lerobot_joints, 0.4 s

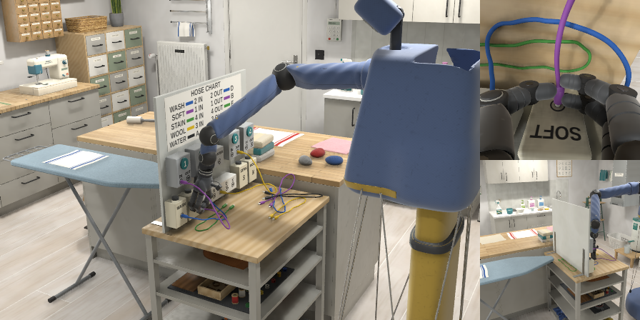R joints 87 13 -121 74 -53 -5 62, 903 -22 76, 20 0 -98, -3 100 0, 4, tips 0 -16 158, 15 8 161, -15 13 160. Torso joints 894. Base. Camera -516 1993 1134, 49 -81 -32, -86 -51 -2
{"j1.pos": 87.0, "j2.pos": 12.6, "j3.pos": -121.3, "j4.pos": 74.4, "j5.pos": -53.2, "j6.pos": -5.1, "j7.pos": 62.5, "grip.pos": 3, "thumb_x.pos": 0.0, "thumb_y.pos": -16.0, "thumb_z.pos": 158.2, "index_x.pos": 15.2, "index_y.pos": 8.0, "index_z.pos": 161.4, "middle_x.pos": -15.2, "middle_y.pos": 13.3, "middle_z.pos": 160.4, "t1.pos": 894.3, "forward.pos": 0.0, "left.pos": 0.0, "turn_left.pos": 0.0}

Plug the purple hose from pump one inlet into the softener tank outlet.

{"j1.pos": 86.9, "j2.pos": 12.2, "j3.pos": -121.3, "j4.pos": 73.1, "j5.pos": -53.1, "j6.pos": -4.3, "j7.pos": 61.7, "grip.pos": 0, "thumb_x.pos": 0.0, "thumb_y.pos": -6.4, "thumb_z.pos": 153.4, "index_x.pos": 15.2, "index_y.pos": -1.7, "index_z.pos": 155.5, "middle_x.pos": -15.2, "middle_y.pos": 4.4, "middle_z.pos": 156.1, "t1.pos": 894.2, "forward.pos": 0.1, "left.pos": 0.0, "turn_left.pos": 0.0}
